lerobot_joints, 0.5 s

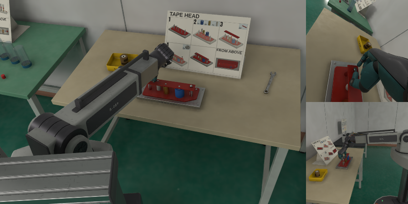R joints 34 82 107 37 -74 -82, 605 -246 90, 0 -1 -100, 77 64 -1, 5, tips 18 30 104, 18 65 105, 7 36 86, -8 31 78, -18 32 70. Torso joints 693. Base. Camera -508 -346 1058, 70 6 -71, -1 -100 -10
{"j1.pos": 34.2, "j2.pos": 82.0, "j3.pos": 106.8, "j4.pos": 36.5, "j5.pos": -74.0, "j6.pos": -82.1, "grip.pos": 6, "thumb_x.pos": 17.8, "thumb_y.pos": 30.3, "thumb_z.pos": 103.7, "index_x.pos": 18.0, "index_y.pos": 65.2, "index_z.pos": 105.1, "middle_x.pos": 6.6, "middle_y.pos": 36.3, "middle_z.pos": 86.3, "ring_x.pos": -8.5, "ring_y.pos": 31.4, "ring_z.pos": 78.2, "little_x.pos": -17.9, "little_y.pos": 32.3, "little_z.pos": 69.9, "t1.pos": 692.5, "forward.pos": 0.0, "left.pos": 0.0, "turn_left.pos": 0.0}

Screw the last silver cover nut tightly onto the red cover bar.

{"j1.pos": 30.1, "j2.pos": 83.0, "j3.pos": 210.4, "j4.pos": 27.2, "j5.pos": -106.9, "j6.pos": -131.8, "grip.pos": 5, "thumb_x.pos": 17.8, "thumb_y.pos": 29.8, "thumb_z.pos": 103.8, "index_x.pos": 18.1, "index_y.pos": 64.8, "index_z.pos": 104.4, "middle_x.pos": 6.6, "middle_y.pos": 36.0, "middle_z.pos": 86.3, "ring_x.pos": -8.5, "ring_y.pos": 31.2, "ring_z.pos": 77.7, "little_x.pos": -17.5, "little_y.pos": 31.9, "little_z.pos": 70.0, "t1.pos": 692.6, "forward.pos": 0.0, "left.pos": 0.0, "turn_left.pos": 0.0}
